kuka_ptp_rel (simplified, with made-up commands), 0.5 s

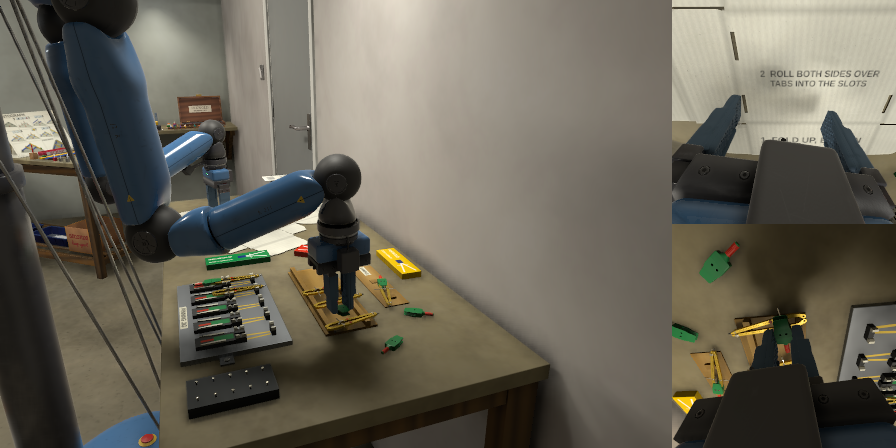R joints 37 1 113 3 -114 63, 362 -417 59, 3 3 -100, -99 16 -2, 19. L joints 12 -2 116 0 -114 -13, 400 286 57, 0 0 -100, 0 -100 0, 94. Torso joints 686. Base. Camera -37 -1020 441, 52 80 -31, 83 -55 -2

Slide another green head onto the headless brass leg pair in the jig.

R: PTP_REL {A1 -9.66, A2 -16.31, A3 15.46, A4 -1.82, A5 -0.25, A6 -23.58}
R: GRIP(9.0)
